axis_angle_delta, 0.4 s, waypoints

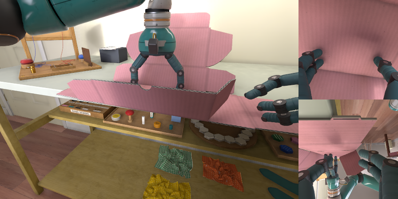R 463 -104 820, -4 85 -53, -100 -5 0, 52, tips 0 -40 145, 12 29 146, -12 29 146. L 542 115 799, 5 0 -100, -10 100 -1, 104, tips 0 62 146, 12 -60 146, -12 -60 147. Base. Head 17 25. Camera 182 26 936, 86 26 -43, 29 -96 0

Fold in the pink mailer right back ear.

right position: 6.1 -1.5 -0.3; rotation: -0.03 0.08 -1.00 1.3; gripper: 4.5; thumb: 0.0 0.0 0.0; index: 0.0 -0.7 0.0; middle: 0.0 -0.7 0.0
left position: -0.1 0.2 -0.9; rotation: 0.95 0.29 -0.15 0.3; gripper: 8.9; thumb: 0.0 -0.5 0.1; index: 0.0 0.7 0.2; middle: 0.0 0.0 0.0
base: 0.0 0.0 0.0
head: -0.1 0.0
